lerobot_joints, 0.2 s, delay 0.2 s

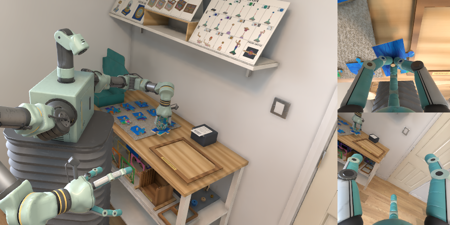R joints 29 129 -73 117 15 72 114, 304 -436 1144, 69 70 -19, 71 -70 2, 142, tips 0 -82 147, 71 41 147, -71 41 147. L joints 58 59 -55 110 -148 127 -24, 444 347 908, 0 0 -100, 92 -39 0, 6, tips 0 8 146, 10 -6 146, -12 -7 146. Torso joints 368. Base. Camera 401 -1065 1710, 5 89 -44, 99 1 12
{"right_j1.pos": 29.2, "right_j2.pos": 129.0, "right_j3.pos": -73.1, "right_j4.pos": 116.7, "right_j5.pos": 14.7, "right_j6.pos": 72.3, "right_j7.pos": 113.7, "right_grip.pos": 100, "right_thumb_x.pos": 0.0, "right_thumb_y.pos": -81.8, "right_thumb_z.pos": 146.7, "right_index_x.pos": 70.7, "right_index_y.pos": 40.8, "right_index_z.pos": 146.7, "right_middle_x.pos": -70.7, "right_middle_y.pos": 40.8, "right_middle_z.pos": 146.7, "left_j1.pos": 58.2, "left_j2.pos": 59.1, "left_j3.pos": -55.3, "left_j4.pos": 109.8, "left_j5.pos": -147.8, "left_j6.pos": 126.8, "left_j7.pos": -23.7, "left_grip.pos": 4, "left_thumb_x.pos": 0.0, "left_thumb_y.pos": 8.3, "left_thumb_z.pos": 146.2, "left_index_x.pos": 9.9, "left_index_y.pos": -5.9, "left_index_z.pos": 145.9, "left_middle_x.pos": -11.6, "left_middle_y.pos": -6.7, "left_middle_z.pos": 146.2, "t1.pos": 367.9, "forward.pos": 0.0, "left.pos": 0.0, "turn_left.pos": 0.0}

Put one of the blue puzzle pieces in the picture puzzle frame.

{"right_j1.pos": 29.3, "right_j2.pos": 129.0, "right_j3.pos": -73.1, "right_j4.pos": 116.7, "right_j5.pos": 14.7, "right_j6.pos": 72.4, "right_j7.pos": 113.6, "right_grip.pos": 100, "right_thumb_x.pos": 0.0, "right_thumb_y.pos": -81.8, "right_thumb_z.pos": 146.7, "right_index_x.pos": 70.7, "right_index_y.pos": 40.8, "right_index_z.pos": 146.8, "right_middle_x.pos": -70.7, "right_middle_y.pos": 40.8, "right_middle_z.pos": 146.8, "left_j1.pos": 63.7, "left_j2.pos": 50.9, "left_j3.pos": -60.2, "left_j4.pos": 108.4, "left_j5.pos": -149.4, "left_j6.pos": 128.9, "left_j7.pos": 24.6, "left_grip.pos": 0, "left_thumb_x.pos": 0.0, "left_thumb_y.pos": -2.5, "left_thumb_z.pos": 140.2, "left_index_x.pos": -4.1, "left_index_y.pos": 2.1, "left_index_z.pos": 137.9, "left_middle_x.pos": 2.9, "left_middle_y.pos": 1.7, "left_middle_z.pos": 137.7, "t1.pos": 367.6, "forward.pos": 0.1, "left.pos": -0.1, "turn_left.pos": 0.0}
